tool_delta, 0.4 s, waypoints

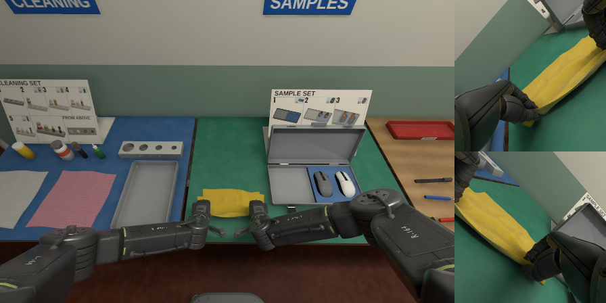R 96 780 304, 0 99 14, 1 -14 99, 1, tips 13 31 104, 18 45 106, 4 45 105, -11 44 103, -25 44 93. L -78 779 305, 0 99 14, -1 14 -99, 0, tips 12 -34 106, 19 -44 106, 3 -44 106, -11 -43 103, -25 -45 93. Base. Head 0 52. Camera 800, 0 79 61, 100 0 0

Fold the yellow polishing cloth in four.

R500497500500500500536t500483500i499521500m500520500r501521500l502521499 L500503501500500500538t500520498i499478500m501480499r500479499l502479499 B500500500 E499500
